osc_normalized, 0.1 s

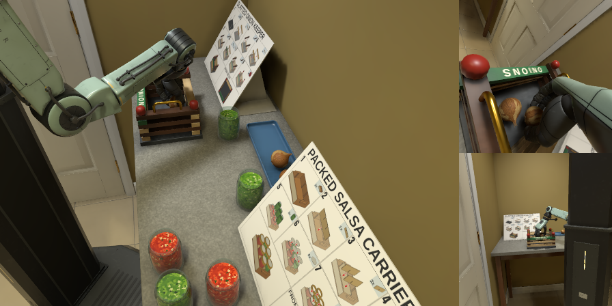R 144 477 77, 19 13 -97, -91 41 -12, 43, tips 20 25 148, 31 86 150, 8 87 150, -14 52 68. Base. Camera 674 -303 711, -28 68 -68, 91 40 2

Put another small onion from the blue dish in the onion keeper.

[0.001, 0.003, -0.049, 0.000, 0.000, 0.000, 0.52, 0.000, 0.000, 0.000, 0.000, 0.000, 0.000, 0.000, 0.000, 0.000, 0.000, 0.000, 0.000, 0.000, 0.000, 0.000]
